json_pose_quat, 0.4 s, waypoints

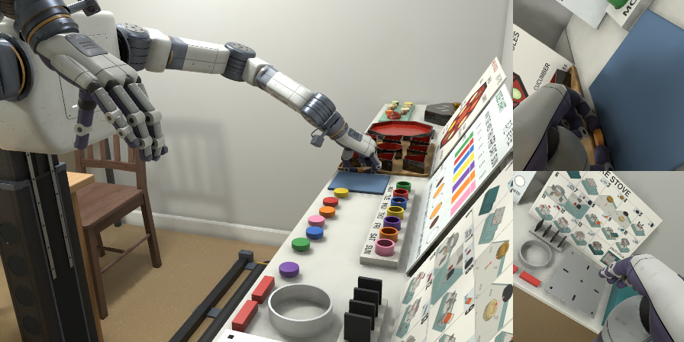R 460 -333 301, 0 0 -100, 100 0 0, 96, tips 15 -12 123, 21 106 124, 4 106 125, -13 107 122, -28 104 102. L 620 458 0, 3 34 -94, -100 -1 -4, 10, tips 17 -28 106, 18 -61 108, 6 -44 74, -10 -40 66, -21 -39 59. Base. Camera 848 -796 459, -38 87 -33, 92 38 -5
{"right": {"position": [0.460, -0.333, 0.301], "rotation": [0.000, -0.707, -0.707, 0.000], "gripper": 0.096, "thumb": [0.015, -0.012, 0.123], "index": [0.021, 0.106, 0.124], "middle": [0.004, 0.106, 0.125], "ring": [-0.013, 0.107, 0.122], "little": [-0.028, 0.104, 0.102]}, "left": {"position": [0.620, 0.458, 0.000], "rotation": [0.134, -0.700, 0.692, 0.109], "gripper": 0.010, "thumb": [0.017, -0.028, 0.106], "index": [0.018, -0.061, 0.108], "middle": [0.006, -0.044, 0.074], "ring": [-0.010, -0.040, 0.066], "little": [-0.021, -0.039, 0.059]}, "base": [0.000, 0.000, 0.000]}

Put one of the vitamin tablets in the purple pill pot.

{"left": {"position": [0.621, 0.456, 0.016], "rotation": [0.147, -0.698, 0.690, 0.123], "gripper": 0.000, "thumb": [0.018, -0.033, 0.104], "index": [0.019, -0.058, 0.106], "middle": [0.006, -0.044, 0.069], "ring": [-0.010, -0.040, 0.061], "little": [-0.020, -0.040, 0.056]}}
